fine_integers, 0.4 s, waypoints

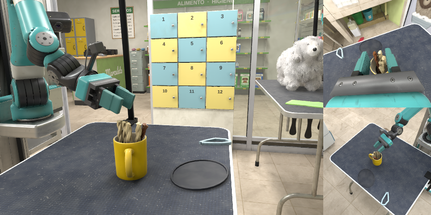R 673 -328 183, 90 -20 -39, -22 -98 1, 41. Camera 897 -882 308, -22 95 -23, 97 22 -2
67318,-32793,18302,25031,-2665,16614,4063

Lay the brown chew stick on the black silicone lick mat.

65303,-31214,19502,27545,-2531,13122,5563
